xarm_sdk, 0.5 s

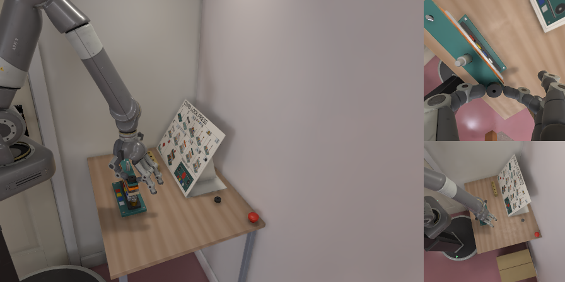R 343 -226 921, 1 -3 -100, 32 -95 4, 33, tips 0 -29 157, 30 98 175, 0 27 159, -30 98 175. Base. Camera -228 -884 1543, 77 45 -46, 54 -84 9
arm.set_servo_cartesian([343.1, -226.4, 921.2, 178.0, 0.2, 18.6])
arm.set_gripper_position(182)
arm.move_thumb(0.0, -28.8, 157.1)
arm.move_index(30.3, 97.7, 174.6)
arm.move_middle(0.0, 27.2, 158.8)
arm.move_ring(-30.3, 98.3, 174.7)
base.move(0.0, 0.0, 0.0)

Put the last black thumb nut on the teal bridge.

arm.set_servo_cartesian([344.6, -226.4, 932.5, 178.0, 0.2, 18.6])
arm.set_gripper_position(221)
arm.move_thumb(0.0, -32.5, 157.5)
arm.move_index(30.3, 123.9, 157.6)
arm.move_middle(0.0, 30.1, 159.5)
arm.move_ring(-30.3, 122.8, 158.7)
base.move(-0.1, 0.0, 0.0)
